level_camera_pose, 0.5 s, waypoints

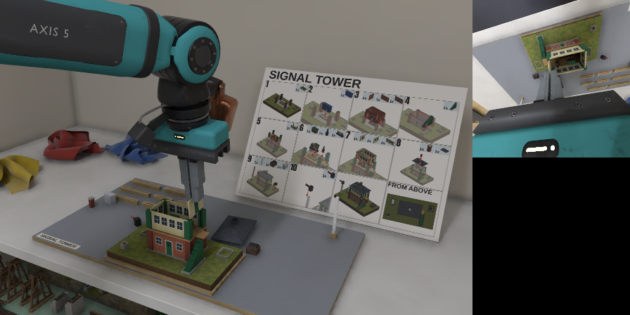R -60 310 646, 6 99 12, -89 0 45, 2. Camera 450, 1 36 93, 100 -2 0
R485578411506599512411500545002

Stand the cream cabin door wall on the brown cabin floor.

R485581412501600501411500545000
